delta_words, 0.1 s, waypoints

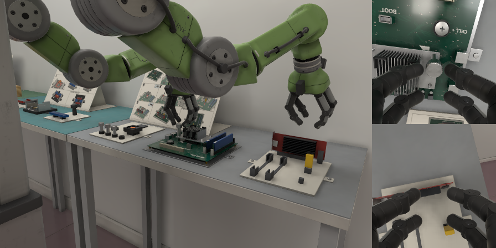R 337 172 742, 30 90 30, 71 0 -71, 30, tips 18 -23 147, 18 23 147, -18 23 147, -18 -23 147. L -12 232 939, 3 100 6, -88 0 47, 23, tips 19 19 147, 18 -20 146, -18 -20 146, -18 20 146. Base. Camera 1192, 0 25 97, 100 -1 0

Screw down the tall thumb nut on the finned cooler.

R right 0 cw 1 open 1t500499500i500501500m500500500r500500500 L left 5 down 1 away 2 ccw 17 close 6t500496500i500503500m500504500r500496500 B500500501
